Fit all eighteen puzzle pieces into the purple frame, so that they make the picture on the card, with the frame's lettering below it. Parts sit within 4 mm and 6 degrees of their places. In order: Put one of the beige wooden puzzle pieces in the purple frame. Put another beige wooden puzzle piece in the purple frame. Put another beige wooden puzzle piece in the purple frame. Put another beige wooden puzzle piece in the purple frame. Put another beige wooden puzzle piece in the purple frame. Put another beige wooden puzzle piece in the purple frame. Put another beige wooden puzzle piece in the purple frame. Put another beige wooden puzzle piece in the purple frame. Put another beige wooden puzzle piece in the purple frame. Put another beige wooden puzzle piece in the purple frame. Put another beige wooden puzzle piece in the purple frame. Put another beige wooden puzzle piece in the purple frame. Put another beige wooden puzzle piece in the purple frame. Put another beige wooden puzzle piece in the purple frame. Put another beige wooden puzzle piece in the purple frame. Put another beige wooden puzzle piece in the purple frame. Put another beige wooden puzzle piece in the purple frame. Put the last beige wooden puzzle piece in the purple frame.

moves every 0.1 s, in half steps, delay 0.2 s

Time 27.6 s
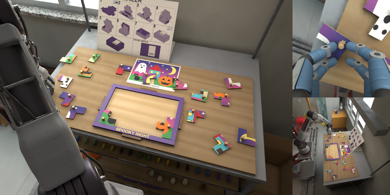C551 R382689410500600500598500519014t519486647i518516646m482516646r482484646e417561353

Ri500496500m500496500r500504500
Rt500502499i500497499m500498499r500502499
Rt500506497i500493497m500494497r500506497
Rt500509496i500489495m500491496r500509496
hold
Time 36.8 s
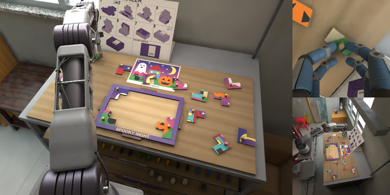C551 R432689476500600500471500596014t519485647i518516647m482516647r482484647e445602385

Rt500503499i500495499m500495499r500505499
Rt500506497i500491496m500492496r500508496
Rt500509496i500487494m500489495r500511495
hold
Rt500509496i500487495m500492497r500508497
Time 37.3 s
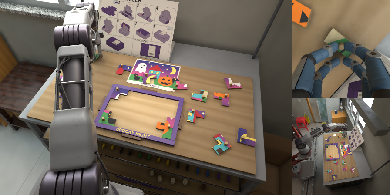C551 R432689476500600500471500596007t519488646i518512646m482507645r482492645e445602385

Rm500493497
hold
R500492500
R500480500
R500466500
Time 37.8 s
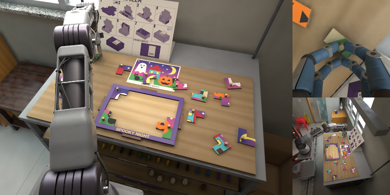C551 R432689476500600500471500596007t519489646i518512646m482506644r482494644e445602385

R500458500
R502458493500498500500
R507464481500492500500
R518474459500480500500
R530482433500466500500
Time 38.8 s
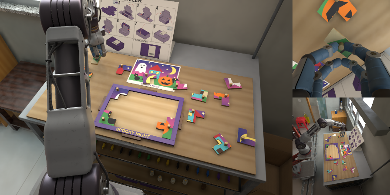C551 R441677454500600501438499578007t519489646i518512646m482506644r482494644e451567369

R551500367499436498500
R549502368499436498500
R549500365499434498500
R549500365497434500500
R549500365497436500500
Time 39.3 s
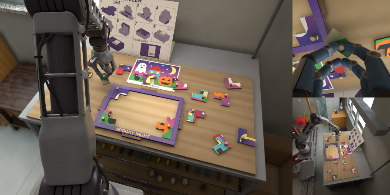C551 R454677422500600501406499534007t519489646i518512646m482506644r482494644e458547352

R549502365497436500500
R549504363499436498500
R544506372499440498500
R537510394499450498500
R527514423499464498500
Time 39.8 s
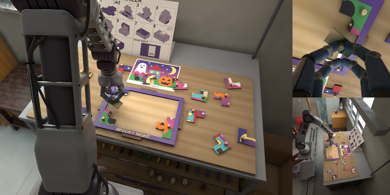C551 R466678388500600501402500479007t519489646i518512646m482506644r482494644e464535334

R517518449499476498500
R510514471497486500500
hold
hold
hold
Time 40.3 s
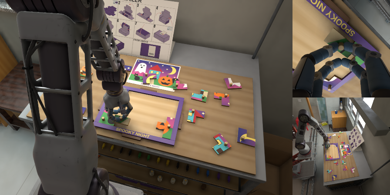C551 R471681373500600500410500456007t519489646i518512646m482506644r482494644e466534331

hold
hold
hold
R500500503
hold
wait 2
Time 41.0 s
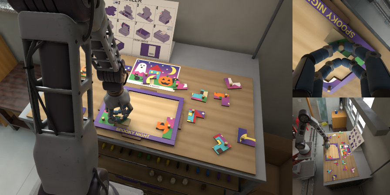C551 R471681373500600500410500456007t519489646i518512646m482506644r482494644e466534331

R502512499501500502500
R504522499
R504526499
R502520499498500501500
R502514499
R500512500
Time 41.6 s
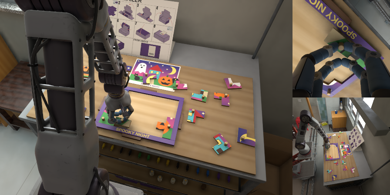C551 R472685373499600500410499456007t519489646i518512646m482506644r482494644e467536335

R497510497
R495508497
R496506498
R498506501
hold
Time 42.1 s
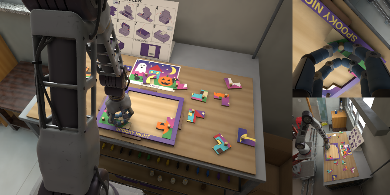C551 R472688372499600499410499456006t519489646i518511646m482506644r482494644e467538338

R500502500
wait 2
Rt500505499i500494498m500496499r500504499
Rt500499500i500499500m500499500r500501500
Ri500501500m500501500r500499500
hold
Rt500499499i500501499m500501499r500499499
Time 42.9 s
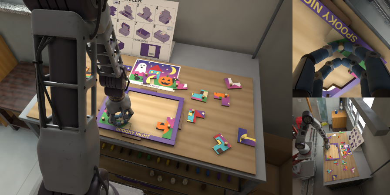C551 R471688373499600499410499456010t519487647i518513647m482507645r482493645e468538338

Rt500499500i500501500m500501500r500499500
Rt500495500i500505500m500505500r500495500
Rt500492500i500508500m500511501r500489501
Rt500491500i500510500m500514502r500486502
Rr500488502
Rm500507501
hold
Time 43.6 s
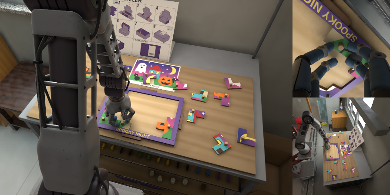C551 R471688373499600499410499456029t519477646i518522646m482520646r482480646e468538338

Rm500502500
Rr500499500
R500496500
R500488500
R500476500
R500468500
R495464507
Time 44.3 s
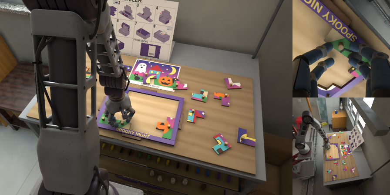C551 R471687372499600499410499456031t519476646i518524646m482523646r482476647e467537336

R487464516
R473470536
R456478560500502500500
R438488585
R427494603500504500500
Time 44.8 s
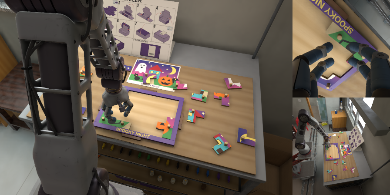C551 R468679377499600500410499456031t519476646i518524646m482523646r482476647e464534332

R419500612
R417502613502504499500
R416502612503504500500
R417500613501504502500
R417500613501504502500
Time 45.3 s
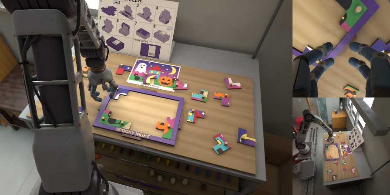C551 R449678403500600499409500459031t519476646i518524646m482523646r482476647e453543346

R417500613500504500500
R417502613502504499500
R417506613503504500500
R424510602503504500500
R437514587
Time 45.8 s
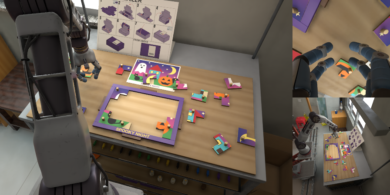C551 R428678431500600499408500462031t519476646i518524646m482523646r482476647e443558361

R454518564
R471520543
R484518524501502502500
hold
hold
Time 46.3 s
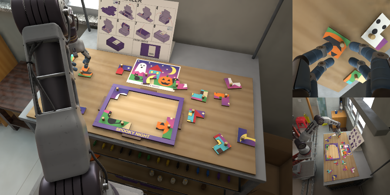C551 R415682448500600500407500463031t519476646i518524646m482523646r482476647e437572370

hold
hold
R500512500500498500500t500501500i500499500m500499500r500502500
R499522498t500504500i500495500m500496500r500505500
R499530498500498500500
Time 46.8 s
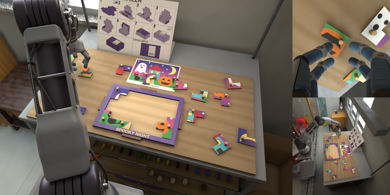C551 R415683449500600500407500464031t519476646i518524646m482523646r482477647e436572370

R499526498t500504500m500496500r500505500
R500522500t500504500i500495500m500496500r500505500
R500514500t500504500i500495500m500496500r500505500
Rt500504500m500496500r500505500
Rt500504500i500495500m500496500r500505500
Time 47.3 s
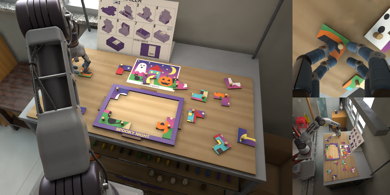C551 R415689449500600500407500463018t519483646i518517646m482518646r482484647e436575372

Rt500504500i500495500m500496500r500505500
Rt500504500i500495500m500496500
Rt500504500m500496500
Rt500502499i500497498m500498499r500503498
Rt500505497i500492496m500494497r500507496
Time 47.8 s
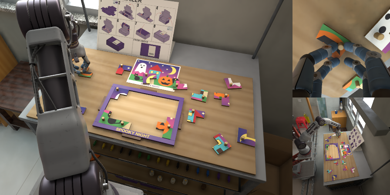C551 R415689449500600500407500463009t519487647i518512647m482512646r482490647e436575372

Rt500508496i500487494m500490495r500512495
Rr500510496
R500494500
R500480500t500508497i500488495m500493497
R500466500
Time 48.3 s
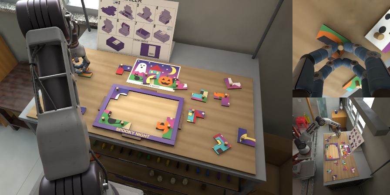C551 R415689449500600500407500463007t519488646i518511646m482508644r482496644e436575372

R498456501
R505458496
R514464486
R533474467
R551484449
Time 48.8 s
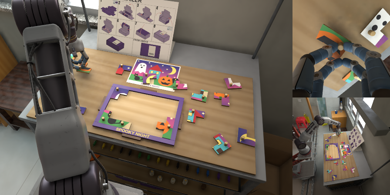C551 R416680448500600500407500463007t519488646i518511646m482508644r482496644e437569369

R573490431
R586496416499502498500
R597498407
R597500404
R598500405500502500500
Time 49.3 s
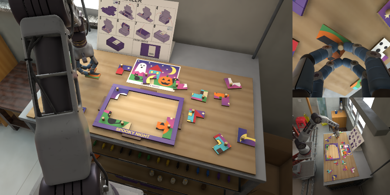C551 R434677430500600500407500464007t519488646i518511646m482508644r482496644e447555358

R595500405
R597500404
R597500404
R598500405499502498500
R597498407
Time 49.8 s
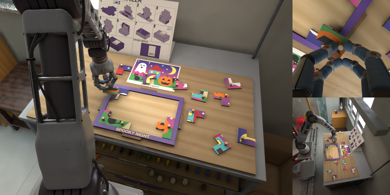C551 R458678407500600501407500464007t519488646i518511646m482508644r482496644e459542345

R595498405
R595500405497502500500
R595502405
R597504407499502498500
R589506413
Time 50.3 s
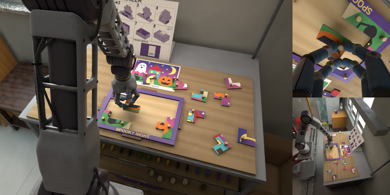C551 R482678383499600500406499466007t519488646i518511646m482508644r482496644e471535333

R575510427
R555514447
R536516465499502498500
R519512482
R508506494
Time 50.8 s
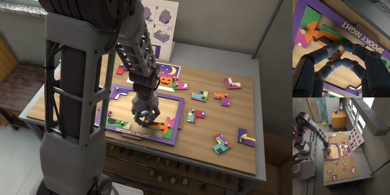C551 R499680367500600500406500467007t519488646i518511646m482508644r482496644e480534327

R502502499
hold
hold
R502510496506500498500
R503520495510500497500
R505522493510500497500
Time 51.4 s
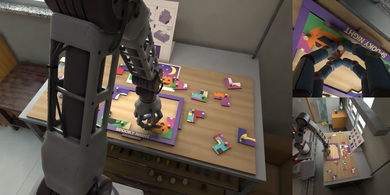C551 R500681366500600500406500467007t519488646i518511646m482508644r482496644e481534327

R503518497
R502514499
R500512500
R499508498
R499504496
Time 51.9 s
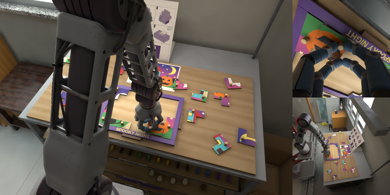C551 R501686365502600506406504467007t519488646i518511646m482508644r482496644e484536330

R499506498496500501500
R500510500491502502500
R503508503491500502500
R506502501496500501500
hold
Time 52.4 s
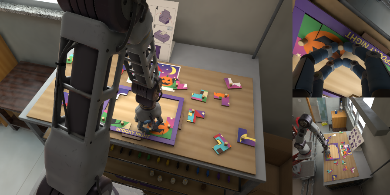C551 R501688365501600502405502468007t519488646i518511646m482508644r482496644e484538332

R500502500
R500502500
R500502500
hold
hold
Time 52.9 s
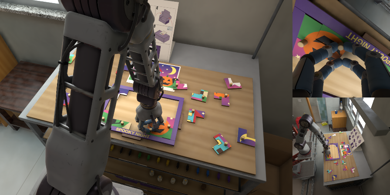C551 R501688364501600501405501467007t519488646i518511646m482508644r482496644e485538332

Rt500504498i500494498m500496499r500503499
Rt500501500i500499500m500499500r500501500
Rt500499500i500501500m500501500r500499500
hold
Rt500499500i500501500m500501500r500499500
Rt500499500i500501500m500501500r500499500
Rt500495500i500505500m500505500r500495500
Rt500491500i500509500m500511501r500486501
Rt500491500i500510500m500512502r500485502
Rm500510502r500487502
hold
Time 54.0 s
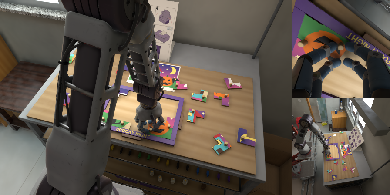C551 R501688364501600501405501467022t519480646i518518646m482516645r482487645e485538332

hold
Rr500498500
Rm500501500
R500496500
R500488500
R500476500
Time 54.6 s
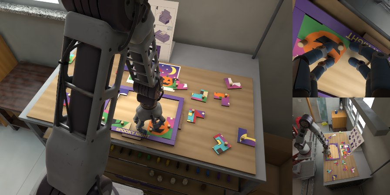C551 R501688364501600501405501467031t519476646i518524646m482523646r482477646e485538332

R500468500
R507464505500502500500
R520464512500506500500
R545470523500512500500
R572480536498520501500
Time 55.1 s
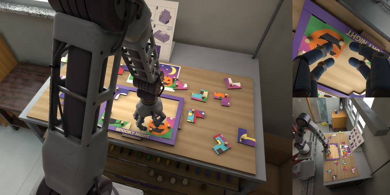C551 R503681365501600501405502469031t519476646i518524646m482524646r482477646e482534326

R599488553498528501500
R618496563500534500500
R629500567500536500500
R634502568500536500500
R634500568500536500500
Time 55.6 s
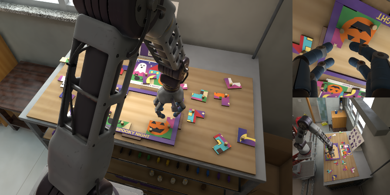C551 R527678378500600500400500492031t519476646i518524646m482524646r482477646e494540331

R633500569502536499500
R632500567502538499500
R633500566502538499500
R633502566500538500500
R634508568500536500500
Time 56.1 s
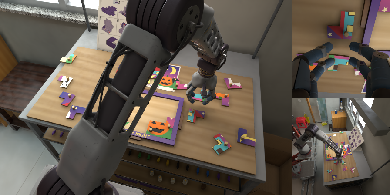C551 R560677395500600500403500524031t519476646i518524646m482524646r482477646e511555340

R622512562502534499500
R602514551500528497500
R575514537500520497500
R550520526502512499500
R526516515502508499500
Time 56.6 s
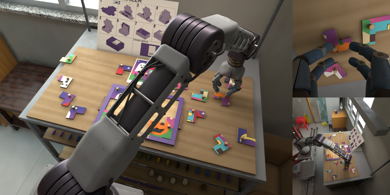C551 R588680409499600499413500549031t519476646i518524646m482524646r482477646e527579349

R511508507
hold
R500500500
hold
R500502500t500501500i500499500m500499500r500501500
R500512500t500504500i500496500m500495500r500504500
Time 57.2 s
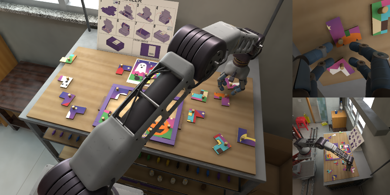C551 R591682411500600500414500552031t519476646i518524646m482524646r482477646e529583350

R500522500
R499530498t500504500i500496500m500495500
R500526500t500504500i500496500m500495500r500504500
R500522500500502500500t500504500i500496500m500495500
R500514500t500504500i500496500m500495500r500504500
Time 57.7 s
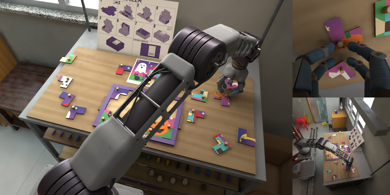C551 R591687410500600500414500552022t519481646i518519646m482518647r482481646e530585350

Rt500504500i500496500m500495500r500504500
Rt500504500i500496500m500495500r500504500
Rt500504500i500496500r500504500
Rt500504500i500496500r500504500
Rt500501500i500499500r500501500
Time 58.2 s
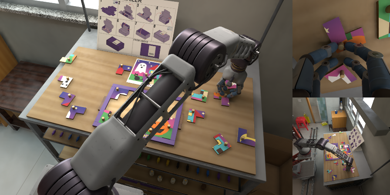C551 R591689410500600500415500553010t519487646i518514646m482511647r482486646e530586351

Rt500503499i500495498m500495498r500503499
Rt500506497i500490496m500490496r500508497
Rt500508496i500487494m500488494r500511495
hold
R500494500t500509497i500487495m500492497r500508497
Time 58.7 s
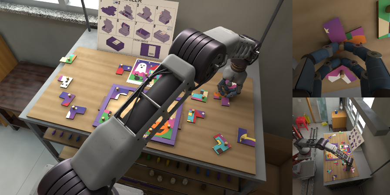C551 R591689410500600500415500553007t519489646i518512646m482505644r482492645e530586351

R500480500
R500466500
R500456500
R496458498500504500500
R491464495500514500500
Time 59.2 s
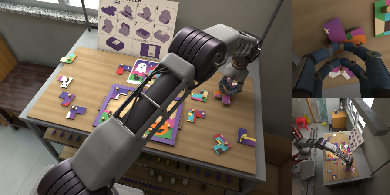C551 R591684410500600500415500553007t519489646i518512646m482504644r482492645e529583350

R474476485500534500500
R457484476500558500500
R438488466500580500500
R424496459501594502500
R415498454501602502500
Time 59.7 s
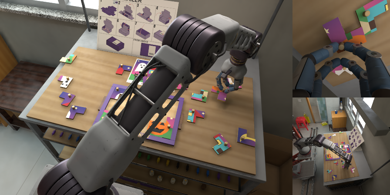C551 R583677406500600500439500580007t519489646i518512646m482504644r482492645e524572346

R411500452501606502500
R408500452498608501500
R407500450498608501500
R402498451498608501500
R399498451501608502500
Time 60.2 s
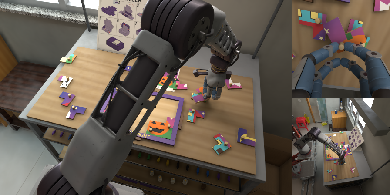C551 R561677394500600500525500597007t519489646i518512646m482504644r482492645e512555340

R396500456501608502500
R396500456501608502500
R394500461498608501500
R393498462498608501500
R391500466500606503500
